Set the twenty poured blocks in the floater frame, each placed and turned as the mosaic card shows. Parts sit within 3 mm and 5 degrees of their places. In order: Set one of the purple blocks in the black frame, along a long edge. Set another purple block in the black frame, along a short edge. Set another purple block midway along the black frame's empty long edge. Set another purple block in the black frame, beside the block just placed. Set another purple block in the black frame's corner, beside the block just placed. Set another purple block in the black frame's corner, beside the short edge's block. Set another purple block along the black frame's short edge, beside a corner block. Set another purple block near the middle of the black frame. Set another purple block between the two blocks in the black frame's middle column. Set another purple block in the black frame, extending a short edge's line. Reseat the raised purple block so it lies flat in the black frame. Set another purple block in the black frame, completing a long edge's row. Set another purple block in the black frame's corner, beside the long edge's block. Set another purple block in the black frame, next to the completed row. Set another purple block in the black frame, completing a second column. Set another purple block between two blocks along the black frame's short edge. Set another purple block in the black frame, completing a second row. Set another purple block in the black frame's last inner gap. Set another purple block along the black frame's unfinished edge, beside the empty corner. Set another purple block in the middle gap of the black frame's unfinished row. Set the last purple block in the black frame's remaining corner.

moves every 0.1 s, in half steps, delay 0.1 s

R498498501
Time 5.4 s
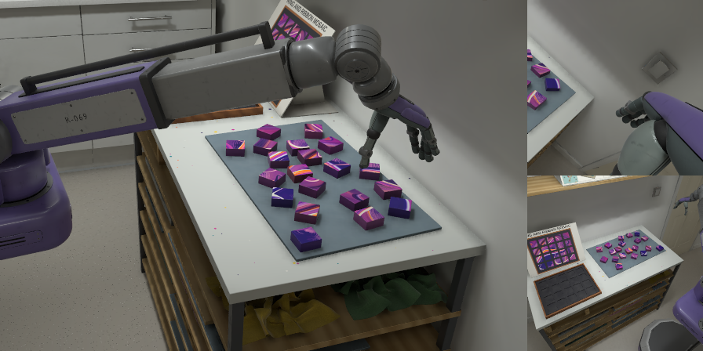C530 R560629495500600500590500544093t515490622i521603619m504605623r487605619l472601598e514587486

R498492501
R497480499e500482500
R499462498e502464499
R499450498e499450498
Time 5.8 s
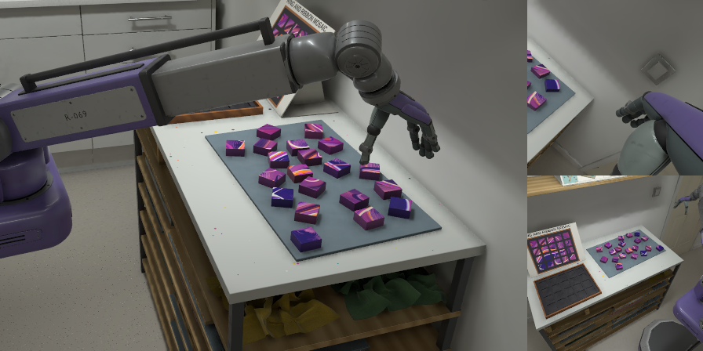C530 R560625495500600500590500543093t515490622i521603619m504605623r487605619l472601598e514583486

R498448501e500450500
R498452501e500452500
R498462501e501464502
R497480499
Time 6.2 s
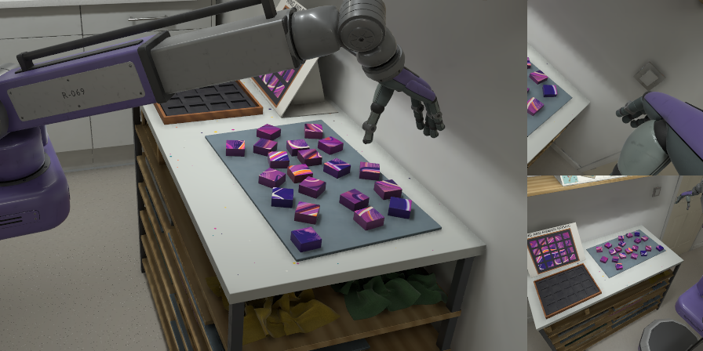C530 R560616495500600500590500543093t515490622i521603619m504605623r487605619l472602598e514574486

hold
hold
hold
hold
hold
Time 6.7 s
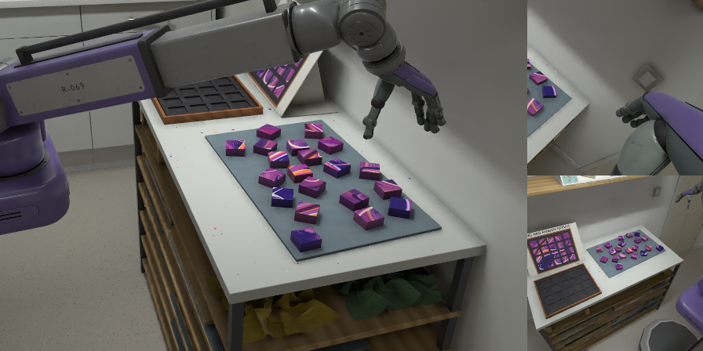C530 R560615495500600500590500543093t515490622i521603619m504605623r487605619l472602598e514573486

Ri501500500r500495501l500499500
Rm501500500r500474502l501486506
Ri502500500m502500500r501442488l504458504
Rm502500500r503436465l508440486
Rr504455461l508447469
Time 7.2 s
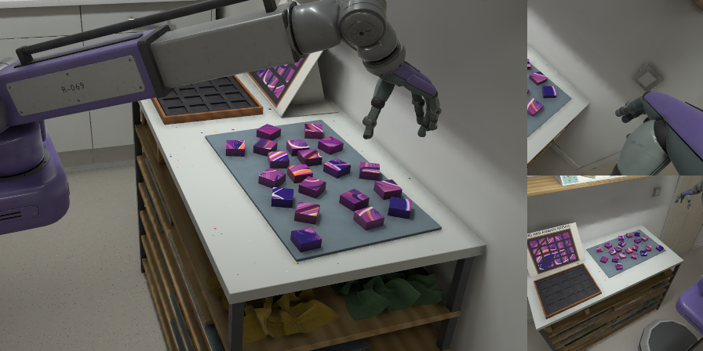C530 R560615495500600500590500543093t515490622i523603619m506605623r488551610l475562603e514573486

Rr503481469l507471469
Rl503492485
Rl502499497
R501504506t500503500i500498501m500497500r500499497l501499496
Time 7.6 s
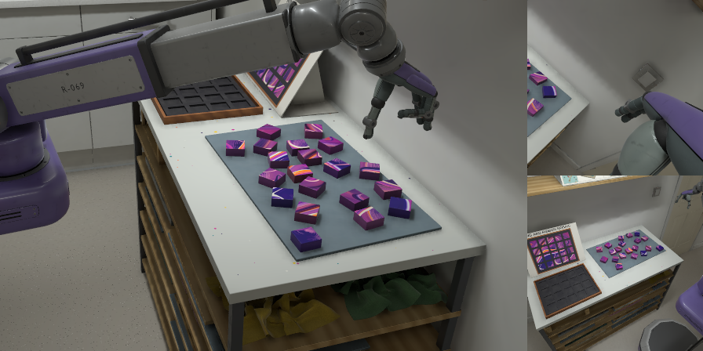C530 R560615495500600500590500543093t515490622i523603619m506605623r491532581l481533575e514573486

R503518517t500507500i500494502m500493500
R503538535t500510500i500492503m500490500
R506562552500498500500t500511500i500490503m500489500l501500499
R508580569t500511500i500490502m500489500
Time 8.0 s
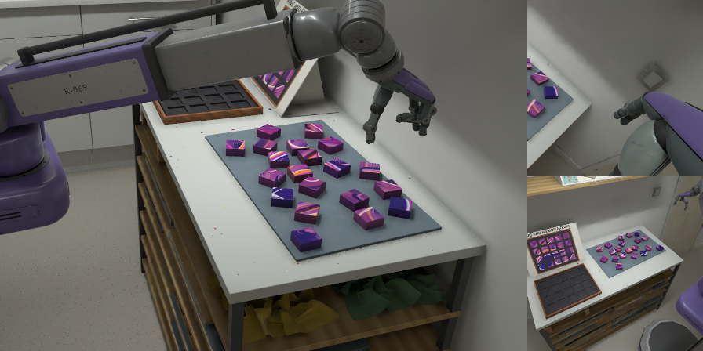C530 R561623501500600500590500544081t515500622i523595622m506595623r491531578l481532571e514580491

R511592578t500510500i500490501m500490500
R510598584500498500500t500510500i500496501m500495500r500500498l501500499
R510598584t500497500i500498500m501500500r500500499l501500500
R510598584t500498500i500498500m500498500
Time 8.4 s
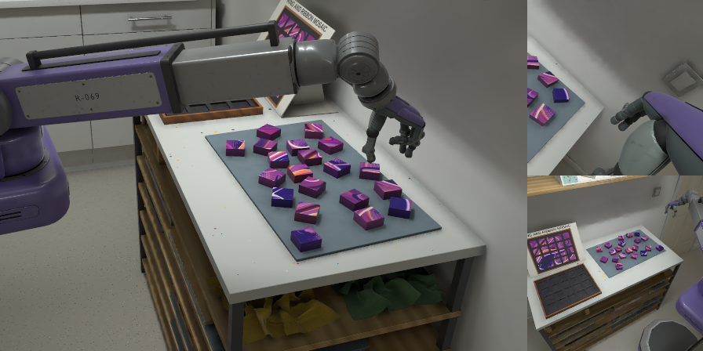C530 R563643518499600500589501545062t515510622i523587623m506587623r491531578l482532570e516597505

R512598583501498497500t500499500m500498500
R512600583t500503500
R511598581499498498500t500514499i500493500m500493499r500500499l501500499
R510598579500498500500t500502500i501500500m500499500r500500501l500500501
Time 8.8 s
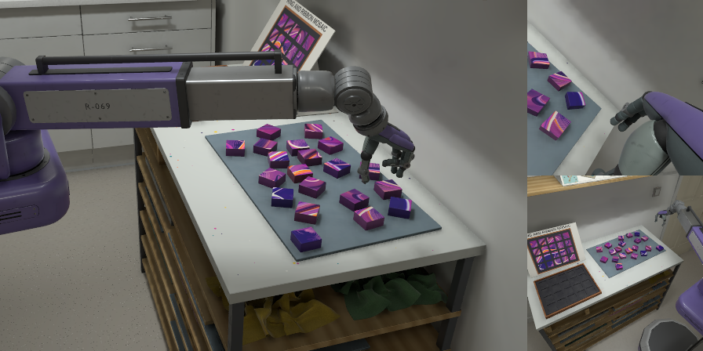C530 R566663535500600500589500546058t515511622i523584623m506584623r491531578l482532570e518614519

R511598577m500501500r500500501
R509592570502498499500r500500501
R507586562r500500499
R505570550r500500499
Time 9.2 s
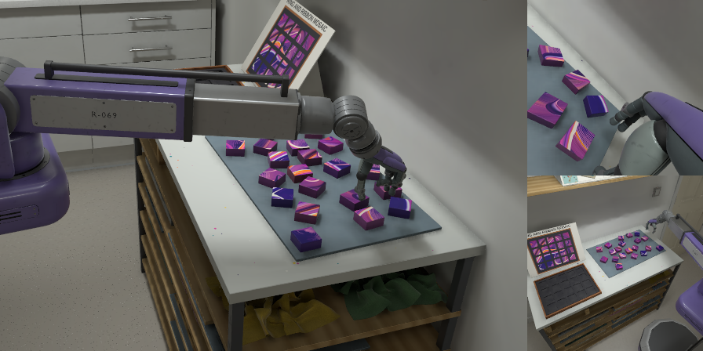C530 R568683549499600500588501547059t515511622i524585623m506585623r491531579l481532571e520631531

R504556537
R504540523
R500524512
R498510505
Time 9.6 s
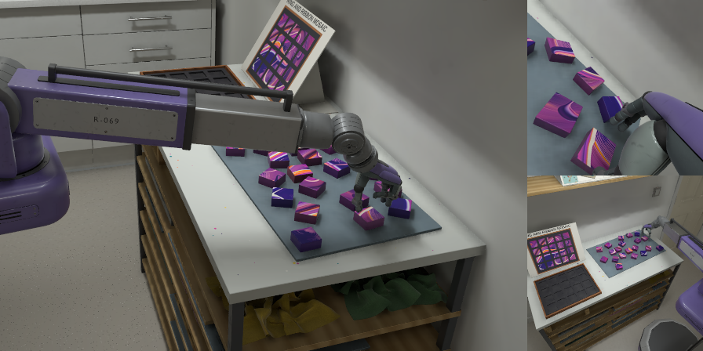C530 R569692555500600500588500547059t515510622i524585623m506585623r491531578l481532571e521639536

hold
R499498498500498500500
hold
hold
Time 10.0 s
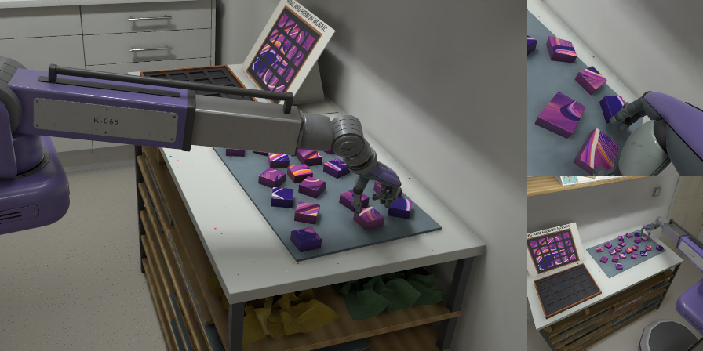C530 R569693555500600500588500548059t515510622i524585623m506585623r491531578l481532571e522639536

hold
hold
R497496499
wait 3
R498524497500502500500t500504500i500496500m500497500
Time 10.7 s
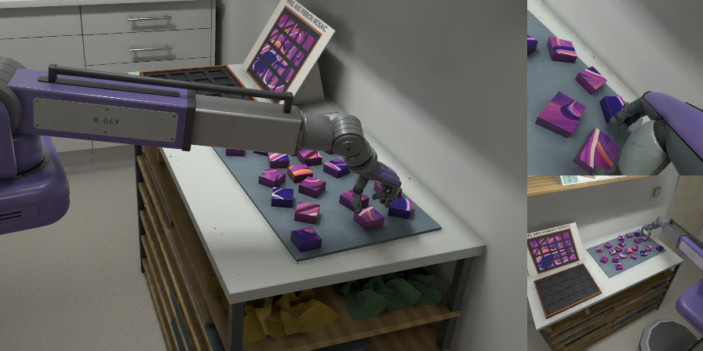C530 R569692555500600500588500548059t515510622i524585623m506585623r491531578l481532571e521639536

R498546497t500506500i500494500m500495500
R496540497t500505500m500495500
Rt500499500i500494500m500495500
Rt500496500i500495500m500495500
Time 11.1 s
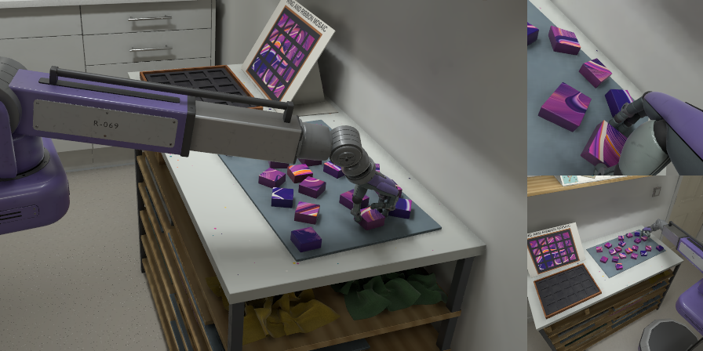C530 R569699555500600500588500547050t515515622i524579623m506580623r491531578l481532571e521645536

Ri500495500m500495500
R499498498i500495500m500495500
Ri500495500m500495500
Ri499495500m500495500
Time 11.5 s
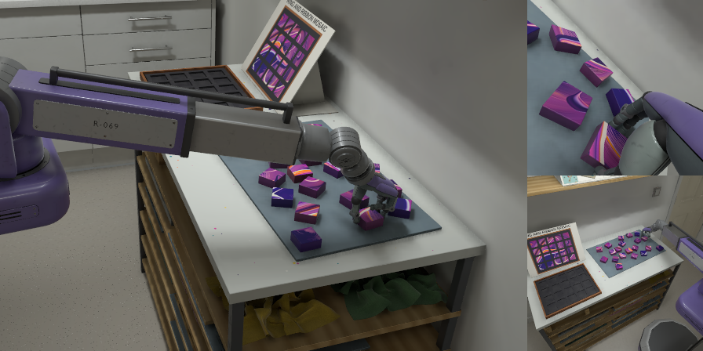C530 R569699555500600500588500547049t515511622i524574623m506575623r491531578l481532571e521645536

Rt500506500i499498500m500499500l501500500
Rt500515498i499495499m500495498r500499497l501500497
Rt501524495i499491498m500492497r500499496l502499496
Rt502525494i499488498m500489496r500499496
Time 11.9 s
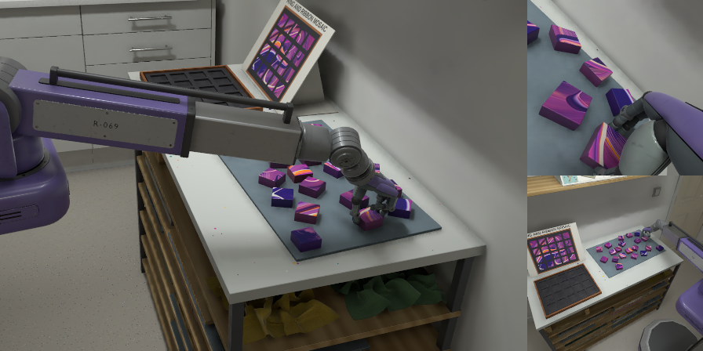C530 R568699555500600500588500547046t515513622i524573623m506574623r491531577l482532569e521645536

R498492501t502525494i499485497m499486496r500499496l502500496
R498480501t501523495m499485496r500499496l502500496
R500462500r500499496
R499442498r500499496l501499496
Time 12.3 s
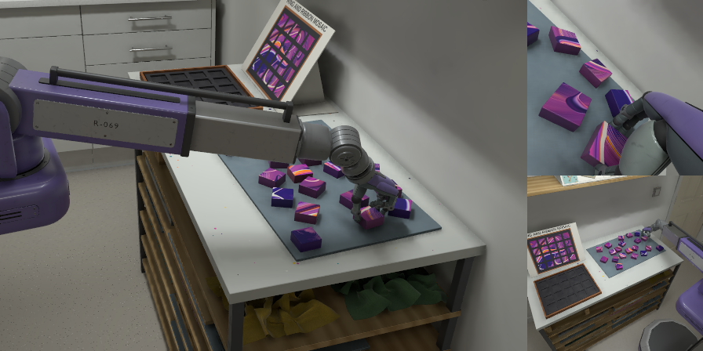C530 R568697555500600500588500547045t515514622i524573623m506573623r492530573l483531564e521642536

R499444498
R497468499t501525494i498486498r500499496l500499496
Rr500499496
hold
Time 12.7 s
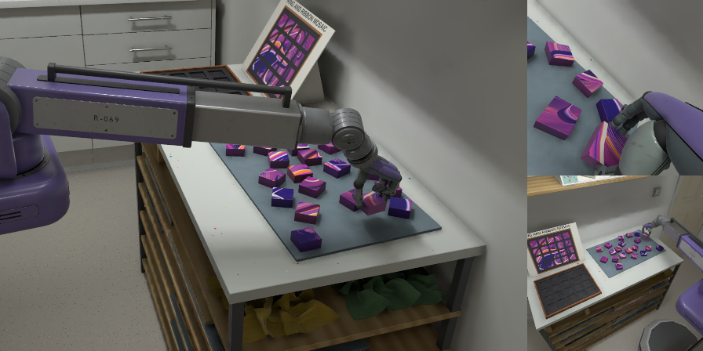C530 R568689555500600500588500547045t515514622i524573623m506573623r492529569l483530560e521636536

Rr500500496l501501498
R497496502
R486492512500496500500
R473486529500492500500r500500497
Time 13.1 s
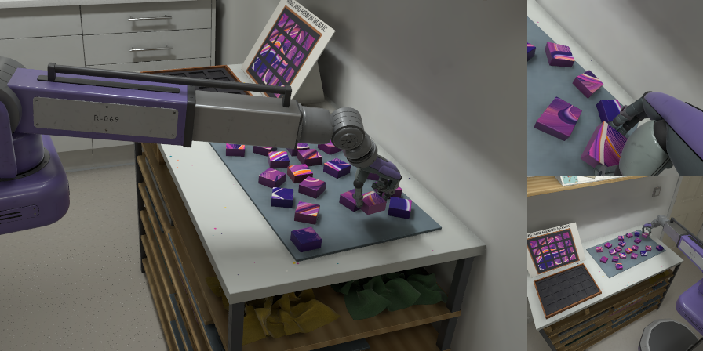C530 R568688556500600500588500548045t515514622i524573623m506573623r492528566l484531557e520635537

R450484555500486500500
R432486579500480500500
R418490596500474500500
R413492603500472500500
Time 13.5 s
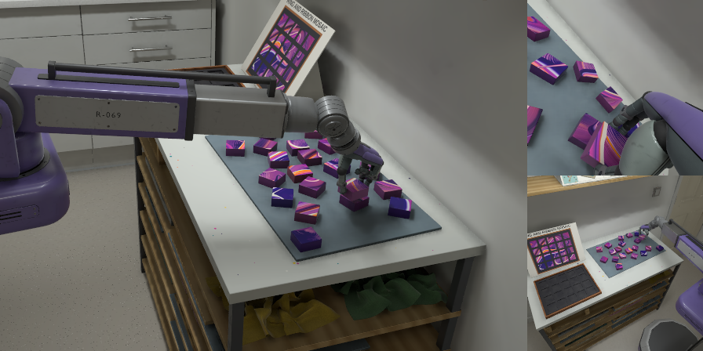C530 R555686571500600499581501559045t515514622i524573623m506573623r492528565l484531556e510633547

R410496602502472499500
R410498602503472501500
R411498604501472502500
R411498607501470502500
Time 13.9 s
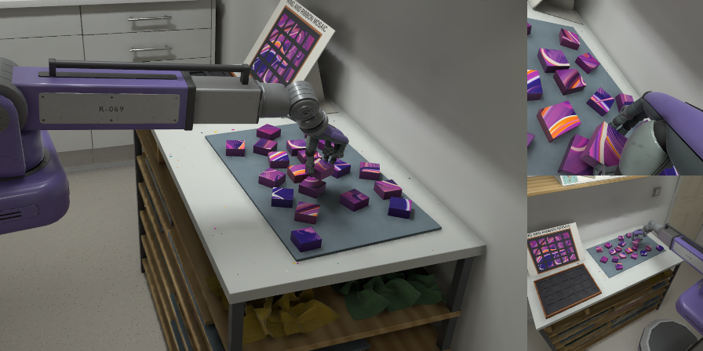C530 R537686592500600499568500573045t515514622i524573623m506573623r492528565l484531556e497633561

R411498604501470502500
R410498602501472502500
R410498602503472501500
R410498605503472501500
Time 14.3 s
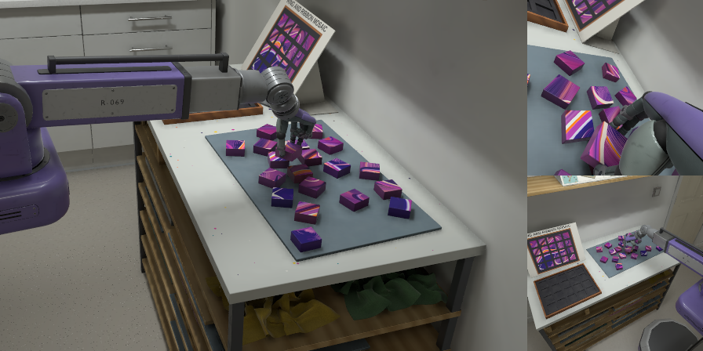C530 R519686613500600499552501586045t515514622i524573623m506573623r492528565l484531556e485633576

R411498604501472502500
R411500604501472502500
R411500604503472501500
R411498604503472501500
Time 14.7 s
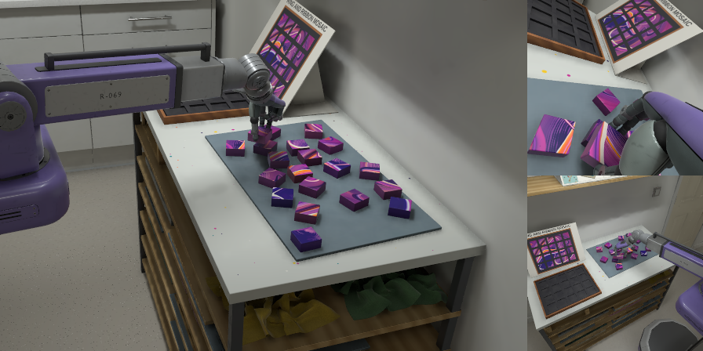C530 R501686634500600499534501594045t515514622i524573623m506573623r492528565l484531556e475633592

R413498603501472502500
R411498604501470502500
R411498604501470502500
R410498605503472501500
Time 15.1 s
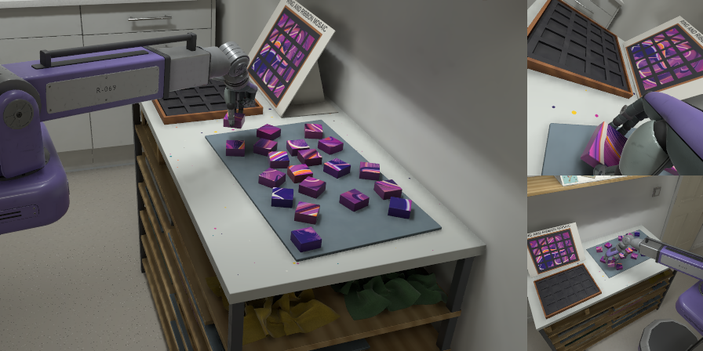C530 R483686655500600499515501599045t515514622i524573623m506573623r492528565l484531556e465633609

R412498606503472501500
R411498604503472501500
R413496603501472502500
R411498604501472502500
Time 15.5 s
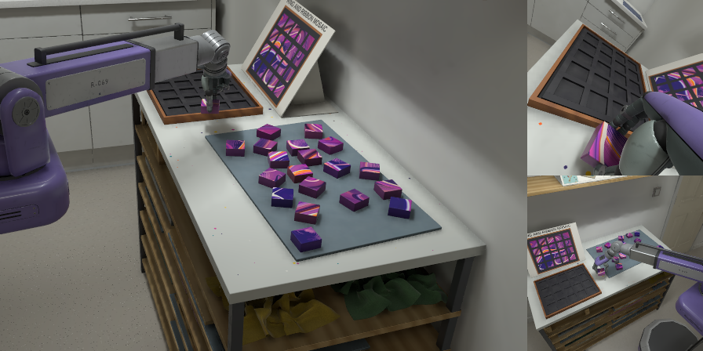C530 R465686676501600499495501600045t515514622i524573623m506573623r492528565l484531556e455633628

R413500603503472501500
R417502599503474501500
R426506589501476502500
R434510578501478502500
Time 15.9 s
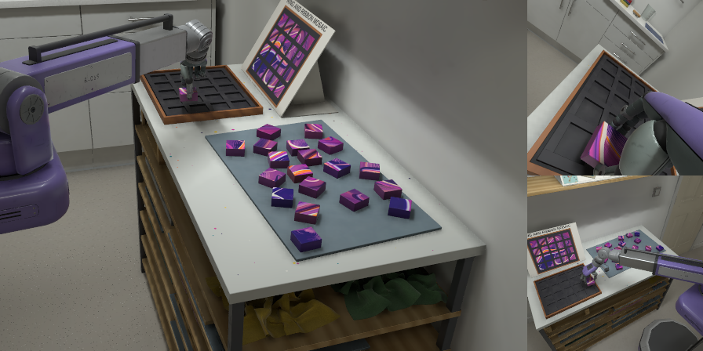C530 R448687696501600499477501597045t515514622i524573623m506573623r492528565l484531556e446634648

R447514561503484501500
R462514546503488501500
R477514529501492502500
R489512513
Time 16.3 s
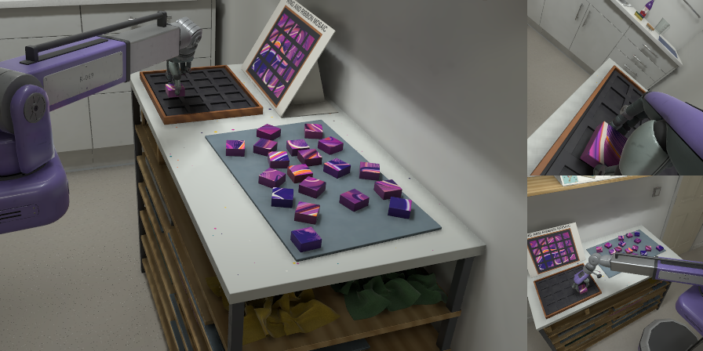C530 R439690707500600499467501595045t515514622i524573623m506573623r492528565l484531556e442637659

R495508503
R497502499502500499500
R499498498
hold
